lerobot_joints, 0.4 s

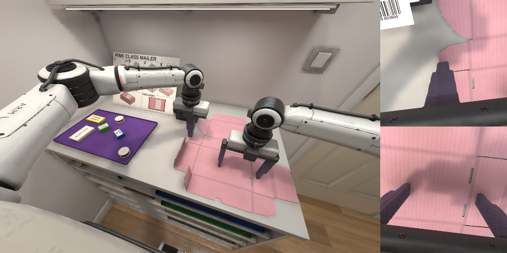R joints 89 27 -94 102 88 -86 78, 429 -77 15, 0 0 -100, -4 -100 0, 127. L joints 95 27 -98 80 95 -85 52, 528 140 38, -1 0 -100, 0 -100 0, 0. Torso joints 327. Base. Head 17 43. Camera 148 24 452, 70 22 -68, 30 -95 0
{"right_j1.pos": 88.9, "right_j2.pos": 26.6, "right_j3.pos": -93.8, "right_j4.pos": 102.3, "right_j5.pos": 87.9, "right_j6.pos": -86.0, "right_j7.pos": 78.1, "right_grip.pos": 100, "left_j1.pos": 94.5, "left_j2.pos": 27.1, "left_j3.pos": -98.1, "left_j4.pos": 80.3, "left_j5.pos": 95.4, "left_j6.pos": -85.3, "left_j7.pos": 52.5, "left_grip.pos": 0, "t1.pos": 327.1, "forward.pos": 0.0, "left.pos": 0.0, "turn_left.pos": 0.0, "pan.pos": 17.3, "tilt.pos": 43.0}

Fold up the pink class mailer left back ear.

{"right_j1.pos": 88.3, "right_j2.pos": 26.5, "right_j3.pos": -94.3, "right_j4.pos": 102.2, "right_j5.pos": 87.4, "right_j6.pos": -85.5, "right_j7.pos": 78.0, "right_grip.pos": 100, "left_j1.pos": 95.0, "left_j2.pos": 24.9, "left_j3.pos": -101.3, "left_j4.pos": 79.0, "left_j5.pos": 91.7, "left_j6.pos": -88.1, "left_j7.pos": 53.4, "left_grip.pos": 0, "t1.pos": 326.7, "forward.pos": 0.0, "left.pos": 0.1, "turn_left.pos": 0.0, "pan.pos": 17.2, "tilt.pos": 43.0}
